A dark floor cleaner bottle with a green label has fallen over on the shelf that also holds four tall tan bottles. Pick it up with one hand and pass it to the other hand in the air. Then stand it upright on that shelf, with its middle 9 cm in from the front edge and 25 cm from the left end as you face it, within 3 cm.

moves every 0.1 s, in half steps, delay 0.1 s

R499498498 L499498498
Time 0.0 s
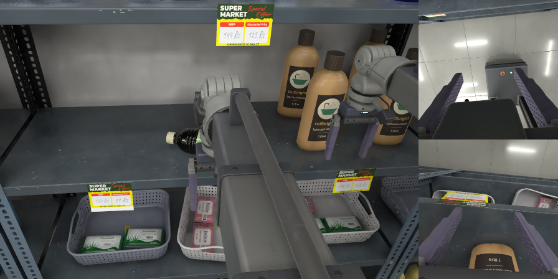C534 R585621412500600500400500490080e587558387 L504621368500600500600500510080e506558343

R491498495501504502500 L497498499501500497500
R477498493501512506500 L494498501503500496500
R460496490501522511500 L489498501505500493500
R446496488501528515500 L483496501506500490500
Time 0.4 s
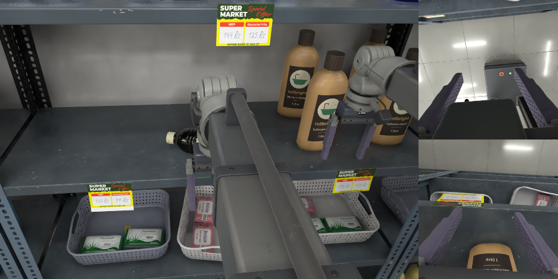C534 R582621411497600500400497496080e586558386 L503621369502600501599498510080e505558343

R438494487500532518500 L481496502506500488500
R437494488500534518500 L481496502506500488500
R438492492500534518500 L481494502507500488500
R439492494500534518500 L479494503507500488500
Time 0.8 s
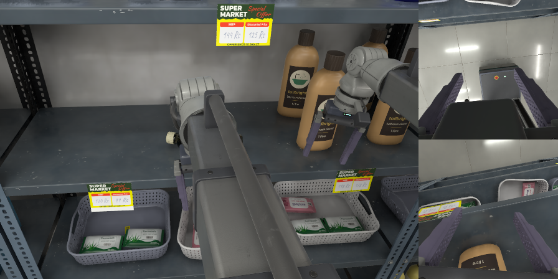C534 R569621409486599502403485519080e582558383 L499621369510599505599490510080e498558341

R441490497498534519500 L481492502508500489500
R440490500498534519500 L481492502508500489500
R441488502495534518500 L481492502508500489500
R441488502495534518500 L479490503507498488500
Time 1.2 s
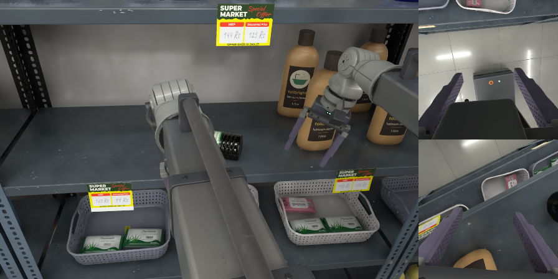C534 R556619409474596506413474542080e578558381 L495620370518598511598481509080e490558339

R444486503495534518500 L481490502507498488500
R444484504496534520500 L481488502508500489500
R445484506495532518500 L481488502508500489500
R445484511495532518500 L480488501508500489500
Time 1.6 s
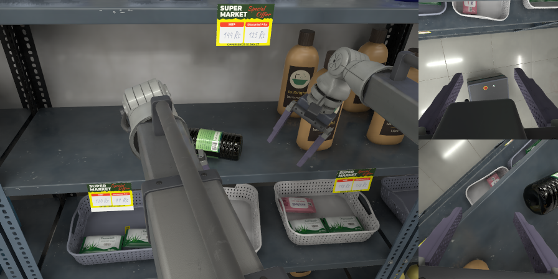C534 R544617410464593510430466563080e573558379 L491618371526595517596472508080e483558337

R446482512493532519500 L480486501510500489500
R448482512492532521500 L480486501510498489500
R449480513492532521500 L480486501508498489500
R450480515493532519500 L481484502508500489500
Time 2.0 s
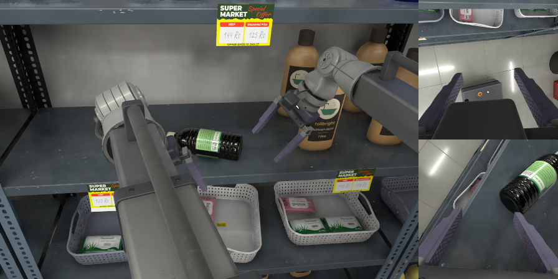C534 R534614412455588514449462577080e568558379 L487616371533592522593465507080e475558334

R449480518492532520500 L479482503510500489500
R449478518492532520500 L480482501510498489500
R451478519492530521500 L480484501510498489500
R453478518491530522500 L480482501510500489500
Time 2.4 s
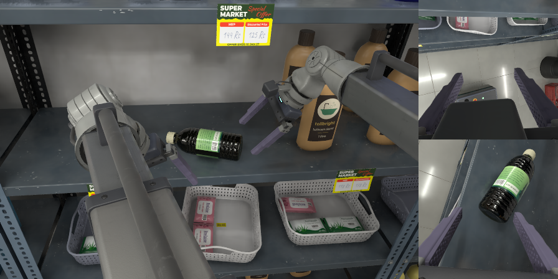C534 R522610417447582521477462589080e563558379 L482613372541587529590456505080e468558331

R455476522490530520500 L482482500509500491500
R455476522490530520500 L487486500506500495500
R456474523491530522500 L493490499505500496500
R456474523491528522500
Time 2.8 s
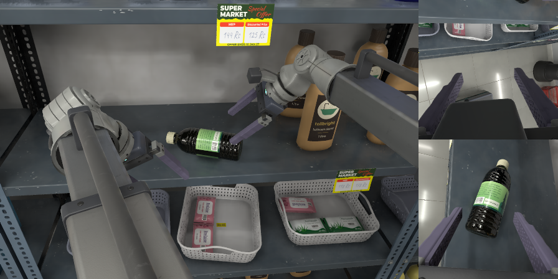C534 R514606421441576527499466594080e558558380 L479610372545583533587451502080e462558329

R460478523490526520500
R470482516493520517500
R483486510496512511500
R493492503 L501498497
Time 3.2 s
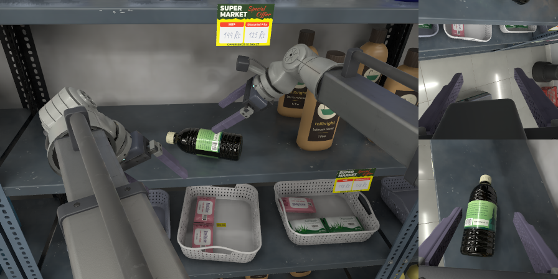C534 R505602426436569533522475594080e553558381 L478610372546582534587450502080e461558329

R499496498501502502500
hold
hold
R502500499 L502500499
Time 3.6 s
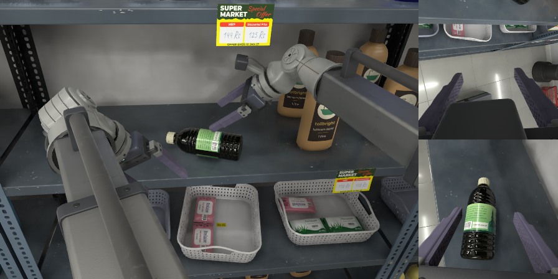C534 R504601426436569534524475594080e552558381 L478610372546582534587450502080e461558329

R502508499e501512502 L502510499e500512500
R502526499e501528502 L502526499e500528500
R502542499e499540503 L502542499e501540502
R502552499e497546504 L502552499e504546503
